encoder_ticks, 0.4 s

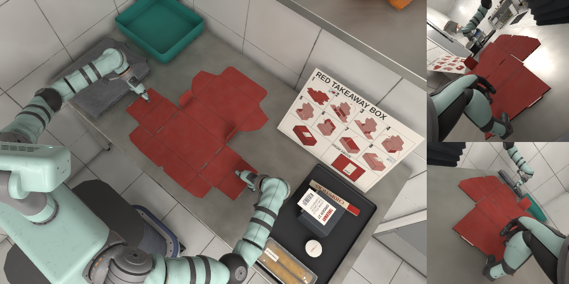R joints 43 49 -27 69 125 -92 -49, 527 -276 19, 1 9 -100, 10 99 9, 28, tips 13 11 90, 13 67 91, 5 36 62. L joints 44 47 -25 65 125 -96 -50, 534 283 21, 0 -9 -100, -7 99 -9, 29, tips 13 -11 90, 13 -68 91, 5 -37 63. Torso joints 241. Base. Camera 188 -396 1185, 31 25 -92, 65 -76 1
2532,2600,1735,2836,3466,1004,1491,28,13,11,90,13,67,91,5,36,62,2549,2580,1759,2790,3471,951,1476,29,13,-11,90,13,-68,91,5,-37,63,241,0,0,2048

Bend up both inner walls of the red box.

2533,2601,1735,2837,3465,1004,1493,29,13,11,91,13,67,91,5,36,62,2553,2577,1758,2784,3469,951,1475,29,13,-11,91,13,-67,91,5,-36,62,241,0,0,2048
